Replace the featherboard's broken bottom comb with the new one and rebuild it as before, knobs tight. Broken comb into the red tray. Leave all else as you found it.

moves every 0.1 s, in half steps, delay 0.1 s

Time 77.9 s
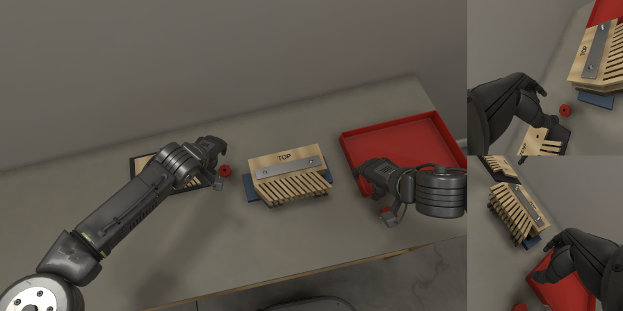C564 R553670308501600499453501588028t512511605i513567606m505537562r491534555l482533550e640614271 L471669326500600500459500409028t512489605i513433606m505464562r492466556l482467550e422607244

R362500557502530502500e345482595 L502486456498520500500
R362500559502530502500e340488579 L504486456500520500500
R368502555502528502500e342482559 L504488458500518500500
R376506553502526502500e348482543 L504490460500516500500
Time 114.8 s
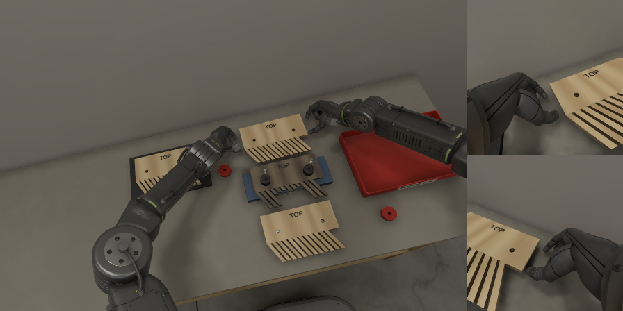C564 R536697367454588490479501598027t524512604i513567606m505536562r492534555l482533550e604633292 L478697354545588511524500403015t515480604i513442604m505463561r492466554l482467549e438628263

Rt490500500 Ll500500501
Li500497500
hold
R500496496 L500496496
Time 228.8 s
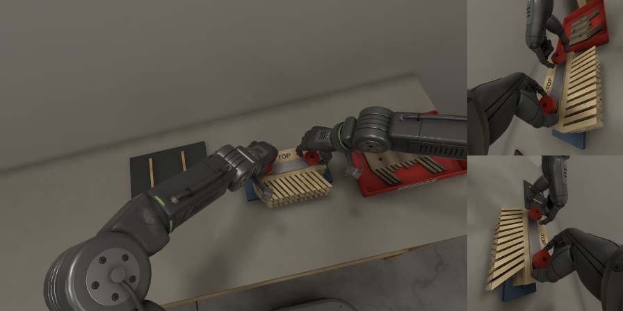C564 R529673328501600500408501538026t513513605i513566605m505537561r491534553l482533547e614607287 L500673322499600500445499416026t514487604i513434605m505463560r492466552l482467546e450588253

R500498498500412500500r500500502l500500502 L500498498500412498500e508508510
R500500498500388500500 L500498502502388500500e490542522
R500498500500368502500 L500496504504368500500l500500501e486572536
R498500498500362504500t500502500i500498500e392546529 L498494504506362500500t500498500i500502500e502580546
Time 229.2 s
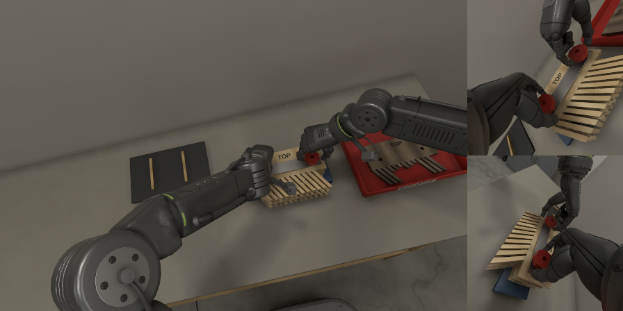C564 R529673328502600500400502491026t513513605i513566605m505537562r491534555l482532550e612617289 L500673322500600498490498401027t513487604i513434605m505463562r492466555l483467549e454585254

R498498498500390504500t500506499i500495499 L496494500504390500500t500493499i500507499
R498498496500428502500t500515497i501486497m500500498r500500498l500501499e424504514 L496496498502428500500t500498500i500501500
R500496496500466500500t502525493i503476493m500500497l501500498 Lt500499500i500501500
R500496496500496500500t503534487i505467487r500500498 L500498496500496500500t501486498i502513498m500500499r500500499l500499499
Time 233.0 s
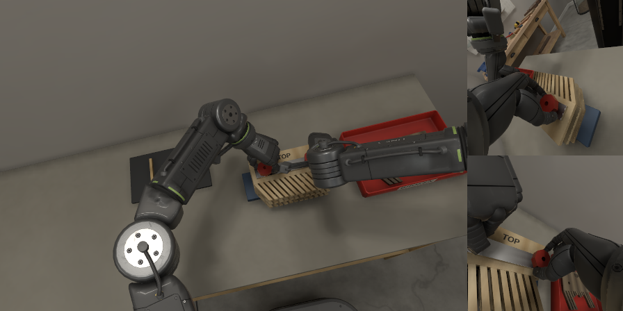C564 R529673328500600500516500599020t513517605i513561605m505537554r491536548l482535543e593596288 L499673323500600500406500534019t513483605i513439606m505463554r492464547l481465543e452621265

R500500498500444500500t500499500i500501500 L500498496500442500500i500499500
R500498498500400500500t500498500i500502500e576508494 L500500496500398500500t499501500i500498500e422464450
R500498496500370500500t500498500 L500500494500368500500t499502500i500497500
R502498494500358502500t500496500i500503500e596532491 L504496494502358498500t500504500i500496500e440418442
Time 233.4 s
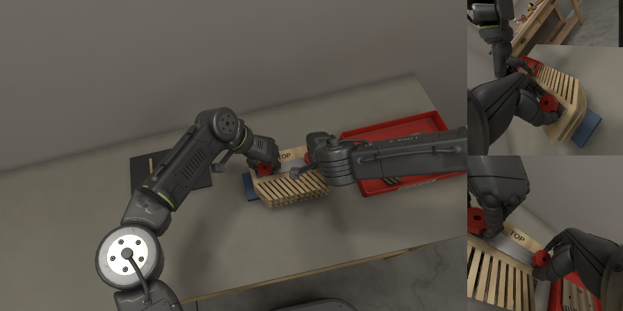C564 R529673328501600499485501599023t513515605i513563605m505537554r491536548l482535543e597597288 L499673323499600500400499503022t513484605i513436606m505463554r492464548l481465544e446618262

R502498494500360502500t500497500e582544494 L506496496502360498500t500503500
R502496498502368504500t500498500 L508496496502368496500m500500501
R502496502502388504500e548572506 L504496496502386496500i500500499m500501504r500502503l500500501
R502494502502408506500 L500496496502406496500i500501500m500501506r500501503l501502503e600364491
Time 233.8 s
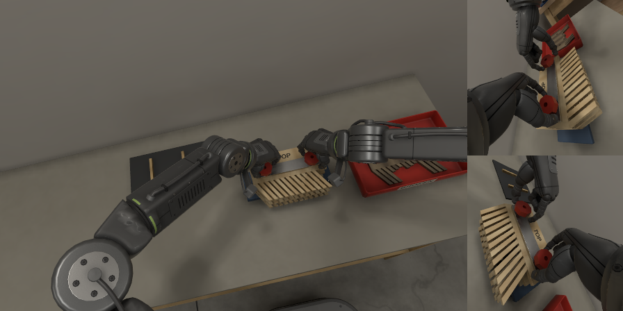C564 R529673327502600499423502563027t513512605i513566605m505537554r491536548l482535543e611602286 L500674323499600499424498435027t513487605i513433606m505463554r492464549l481465544e441602254

R502496500502424504500m500500501r500500501l500500501 L496494496502422498500m500500505r500500503e586406496
R502498498500430504500m500499504r500500503 L496496496500430498500m500500503r500500503l501501503e558450500
R500500498500426502500m500500505 L498498496500426498500m500500502r500500502e526488506
R500500498500404500500m500500504l500500501 L500500500500404500500m500500502r500500502e498526516
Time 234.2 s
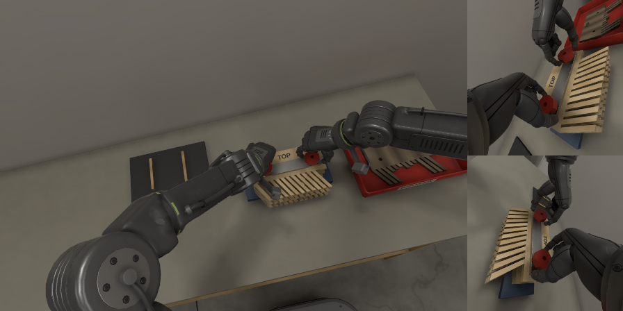C564 R529673328501600500403501526027t513512605i513566605m505537556r491536550l481535544e615612288 L500673322500600499459499409026t513488605i513434606m505464560r492465553l482467547e454584253

R500500498500382500500m500500504r500500502l501498503 L502498502502380500500l500500501e488558532
R500498500500364502500r500498503l500499503 L498496504504360500500l500500501e500574544
R498498498500366504500t500503499i500497500m500500503r500498505l501499505e384524529 L496494502506364500500t500499500i500501500m500500501r500501502l500500502
R498498496500400504500t500507499i500493500r500498503l500500503 L496496500504398500500t500491499i500509499m500499500r500501501l500500501
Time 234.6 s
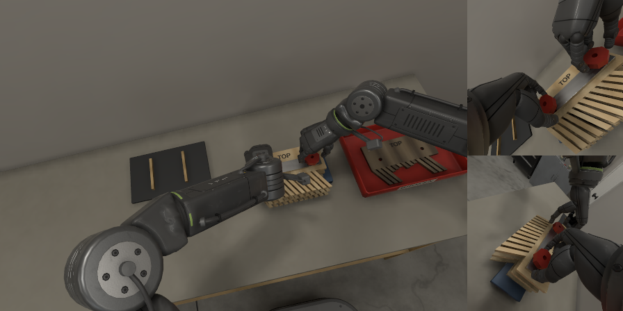C564 R530673329501600500406501466027t513512605i513567605m505537561r492535553l482533547e608622291 L500673323500600499520499402026t513488605i513434606m505464562r492465554l482467549e454589256

R498496496500440502500t501517497i502484497m500500499r500500499l501500500 L500496496502440500500t500497500i499504500m500500501r500501501l500500501
Rt502527492i503474492m500500497 Lt500496500i500503500
R502496498500508498500t502525492i504474491l501500498 L500498496500508502500t502486497i502513497m500500499r500500499l500500499
R502498498502556498500t502527491i504472490m500500497r500500498l501500498 L500500496500556500500t503474493i504525492m500500497r500500497l501500498e450520486
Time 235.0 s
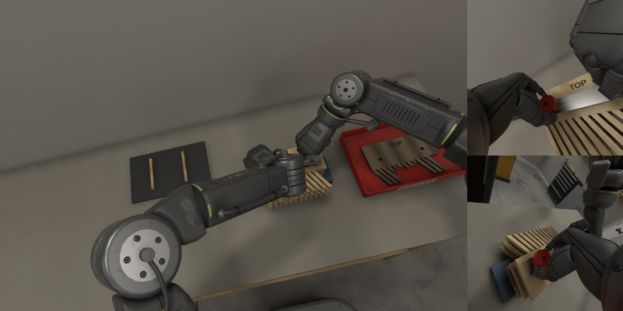C564 R529673328500600500423500436017t513519604i512561605m505537560r492534553l482533548e597623293 L500673323500600500552500415020t512484605i513438606m505464563r492466555l482467550e458593260

R502498500502600498500t502528490i504470489m500500497r500500498e584472482 L498500496500602500500t503474492i503525491e410534470
R502498498502630500500t503525492i503473491r500500498l500500498 L498498496500632500500t502476493i502524492m500500497l501500498
R502498500500642502500t503522494i502476493m500500497r500500498l500500498e582428470 L498500498500644500500t502479494i501521493m500500497r500500498l501500498
R502498498500640504500t504518495i498479494r500500498 L498500498500640500500t500482495i502518495r500500498
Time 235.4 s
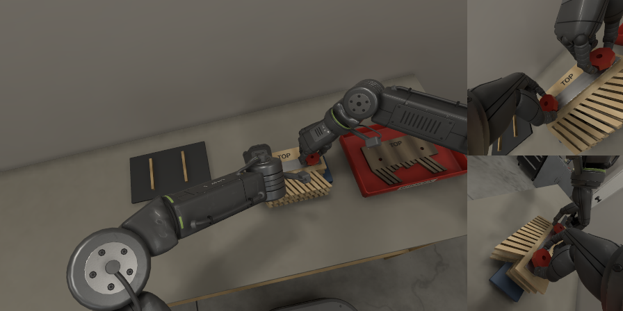C564 R529673329502600500402502480016t511520604i518561605m505537556r492534551l482533546e606619291 L500673323500600499504499400017t514481604i512440605m505463559r492466553l483467547e448596257

R502498496502632504500t505515496i497483495m500500498r500500498l500500498 L500498500502634498500t499488497i503514497m500500497r500500498l500500498e438564478
R502498498502622504500t503511497i499486497m500500498r500501498l500501498e476376472 L498498502504624496500t498492498i502512498r500500498l500500498e444598490
R504498496502614504500t501509498i500489498m500501498e466404478 L498498502504616496500t498493499i502511498m500500497r500500498
R502498496500610504500t499509498r500501499e474460494 L498498502502614496500t499493499i501509499r500500498l500499498
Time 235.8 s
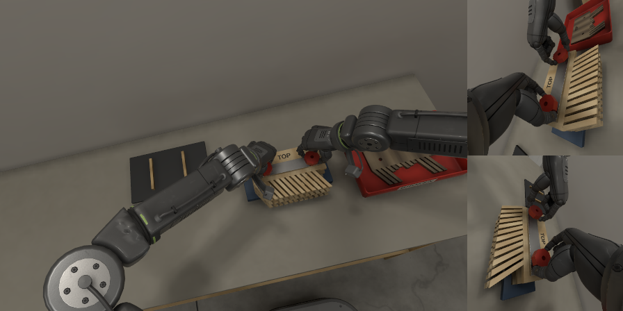C564 R529673329502600500413502548018t515519604i514561605m505537554r492534549l482534543e611603287 L500673322499600499438498422018t513482604i512439605m505463556r492466550l482467545e438604253

R502498496500620504500t499511498i500487498r500501499l500501499e476504508 L500498500500622498500t499492499m500499498r500499498
R502498498502632502500t500513497i501484496 L502500500500634498500t497491498i501511498
R500498500504642502500t501513497i502482496 L502500498500644496500t496492498i501510498m500499499l500499499
R500498500504640500500t500512497i502484496r499501499e400494515 L502500496498644494500t495494499i501508499r499499499e604532567
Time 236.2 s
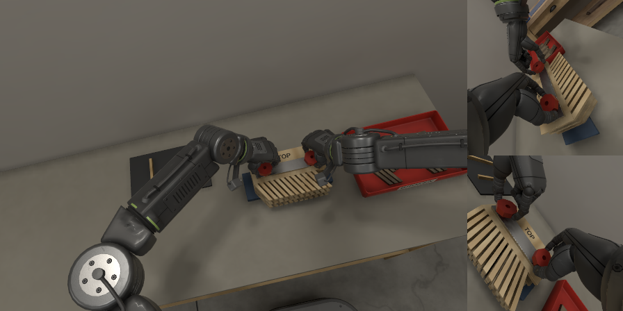C564 R529673328501600498459502591018t515520604i513562605m505538553r492535547l482535542e607598286 L499673323498600500403498476019t515482604i512439605m505463553r492466548l482466543e438619256

R500498500504608500500i501485497 L502500496498610496500t495495499r499499500l500499500e596498557
R500496498502568500500t500510498i501490498 L504498498498570496500t497497499i501506499m500500501r500499500e574476538
Rt500504500i500497500r501500500 L504498498500530500500t500498500i500502500r501500500
R502498498500502500500t501501500i501502500 L502498498500502500500t502500500i500499500m500501500l500501500
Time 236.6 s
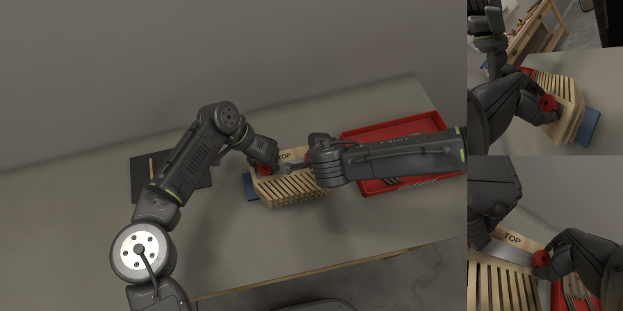C564 R529673328500600500513500599019t514518604i513561605m505538553r491536547l482535542e594597288 L499673322501600499405501532020t513482604i513438606m505462553r492465548l482465543e450622264

R500498498500454500500t501500500i500502500e532500498 L502498498500454502500t502500500i500498500m500500499r500501500
R498498498500410500500t501499500i500503500 L502498496500410502500t501501500i500498500
R500498496500376500500t501499500i500503500e588508490 L502498494500374502500t500502500i500497500e416448442
R500498494500360502500t500498500 L502498494500360500500t500503500i500496500
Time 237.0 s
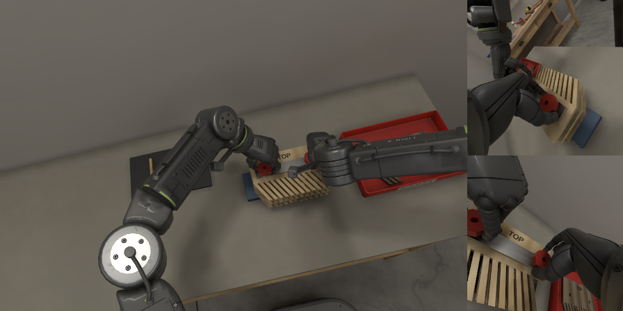C564 R529673328500600499489501599022t515516605i513564605m505538553r492536547l482535542e597597288 L499673323499600500400499508022t514484605i513436606m505462553r492466548l482466543e447619263

R504498494500360502500e586540492 L504496494502362498500i500497500e466398450
R504496498502366504500t499498500m500500501r500499501l500500501 L508496496502368496500t500502500i500499500m500500502r500500501l500500501
R504496500502384504500m500499504r499500503l501498502 L506496496502386496500t499501500m500501505l500500502e568346482
R502496502504404506500t498499500m500499505r499500503l500498504 L502496498502404496500t499501500m500502506r500501505l500501502e600354491
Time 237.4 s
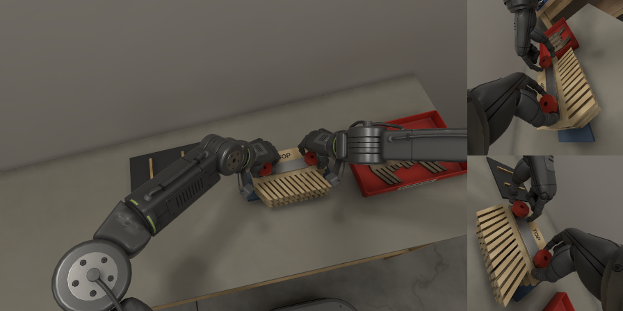C564 R529674327502600498426503567025t515514605i513566605m505538553r492535548l482535543e610601286 L500674322498600499421498439026t514487605i512433606m505462554r492466548l482466544e440605254

R500496500502420506500t499499500r499500503 L498496496502420498500m500501506l501502503e594390495
R500498498502428504500i499500500l500500502 L496496496502430498500e570434498
R500498498500426502500m500500502l500500501 L498498496500428498500r500500503l501501502e536474504
R500500498500408500500t499500500m500500503r500500502l500500501 L500498500500408498500i500501500m500500502r500500502e502516512
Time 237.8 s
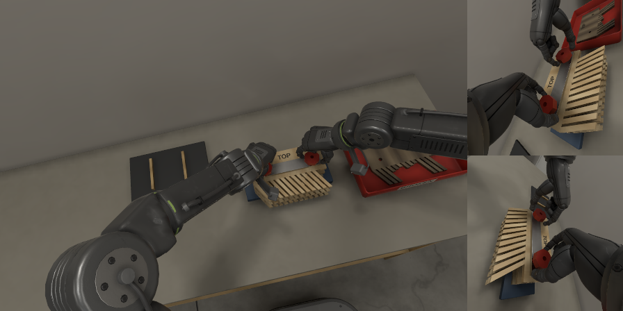C564 R529673328501600500404501528026t514513605i513566605m505537558r491535551l482533546e614610287 L500673322500600500455500411026t513487605i512433606m505464560r492467553l482468547e453585253

R500500500500384500500m500500503l500500501 L500498502502384500500l500500501e486554528
R500500500500366502500m500500503l500500501 L500496504504364500500r500500501l500500501e488580542
R498498500500364504500t499502500i500497500r500498503l501500503e390540529 L496494504506364500500t499497500i500503500l500499502e506580548
R498498496500396504500t500508499i501492499 L496494500504396500500t500492499i501508499r500499500
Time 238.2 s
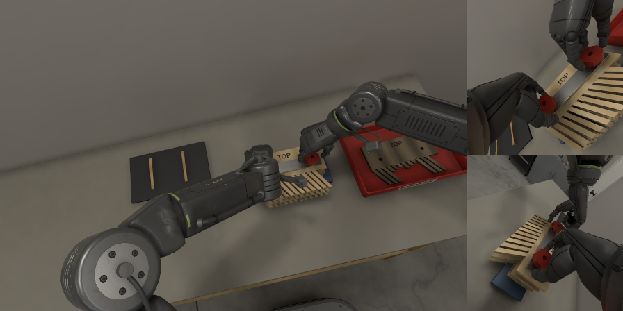C564 R530673329502600500405501469026t513513605i512566605m505537561r491535553l481533547e609621291 L500674322500600499513499401026t513487605i513434606m505464562r492467555l482468548e453589256

R498496496500436502500t501517497i502483497m500500498r500499500l501500500e432498510 L496496496502436500500t499498500i500503500r500499501
R502496496500474500500t502526492i503474492m500500497r500500497l500500498 L500498496500472500500t500495499i500506499
R502496496500504500500t503532488i505468488 L502498496500504500500t501483496i501516496m500500498r500500499l500500499
R502498498500550498500t503529489i505471489m500500497l501500498 L500498498500550500500t503472491i504527490m500500497r500500497l500500498
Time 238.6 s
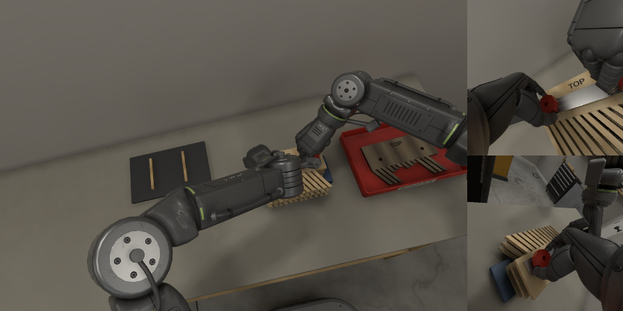C564 R529673328500600500422500438017t513519604i512561605m505537560r491534553l482533548e597622293 L499673323500600500547500412020t512484604i513439605m505464562r492466556l482467550e455596260

R502498498502594498500i505471489r500500498l501501498e578474484 L498498496500594500500t503471490i504528489e432510468
R502498500502628498500t502524492i504475492m500500497r500500498 L498498496500628500500t503473491i504527490m500500497r499500498l501500498
R502496498502640502500t501518495i503480495r500500498l500500498e580428470 L500498498500640500500t505475492i498524491m500500497r499500498l501499498e418530460
R502496498502638504500t502514496i500484496m500500497r500500498l500500498 L504498498502638500500t511474492i490524490r500500498
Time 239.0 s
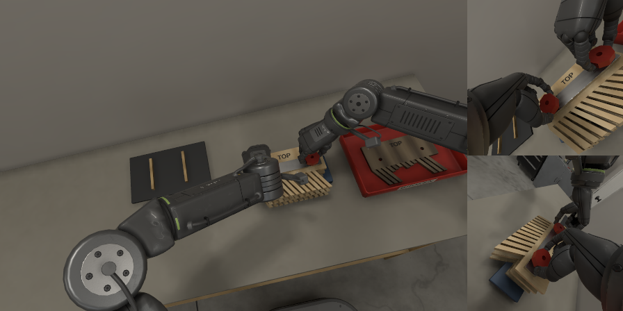C564 R529674329503600500402503480017t512520604i514561605m505537557r492534551l482534546e606619291 L499673322500600499502499400013t506479603i528444605m505464558r492466552l482467547e447597257

R502498498502632506500t500509498i501489498r500501498e502372468 L504496500502630498500t514476493m500500497r500500498l500500498e440568480
R502498498500622504500t500506499i500492499m500500498r500501498l500501498 L498498502504620498500t513479494i498523492r500500498l500500498
R502498496500612504500m500501499l500501499e442378472 L500498500502612496500t509484496i498517495m500500498r500500498
R504498494500604502500t500510498i500492498m500501499r500501499e454432484 L500498500502608496500t505489498i498511498m500499498r500499498l500500498
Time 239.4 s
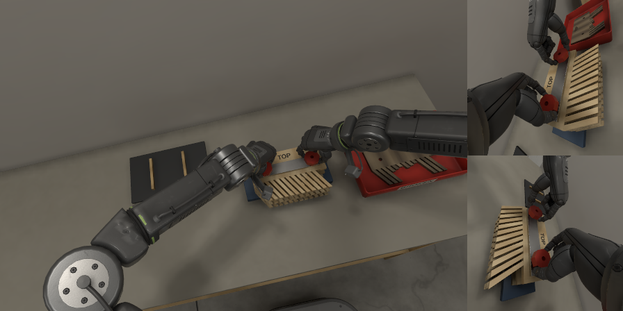C564 R529674329502600500412501548019t513517604i513561605m505537554r492534548l482534543e610601286 L499673323499600499437499422017t515482604i514440605m505464555r492466550l482466545e437605253

R504498496500612502500t501512498i501491498e478500506 L502498498500616498500t499493499i500507499r500499498l500499498
R504498498502626502500i501488498r500501499e480540522 L504498498500628498500t495496499i501506499l500499499
R502496502504640502500t502514497i502483496 L504498496500640498500t493498499i501505499m500500501r500499500l500499500
R500496500504644502500t502516496i503480495e420520522 L504500496500644496500m500500502r500500501l500500502e600538567
